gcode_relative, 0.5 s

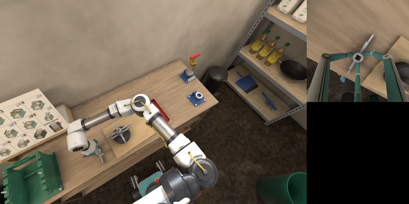R 437 218 25, 0 0 -100, 11 -99 0, 30, tips 0 -21 198, 19 11 199, -19 10 199. Camera 133 -32 1001, 41 -23 -88, -48 -88 0

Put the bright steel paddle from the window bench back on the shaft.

G91 G1 X4.4 Y-25.1 Z80.3 A0.0 B0.0 C0.0 S15.3
M100 (thumb) 0.0 6.2 -2.2
M100 (index) -8.0 -4.6 -4.8
M100 (middle) 8.1 -4.9 -4.0
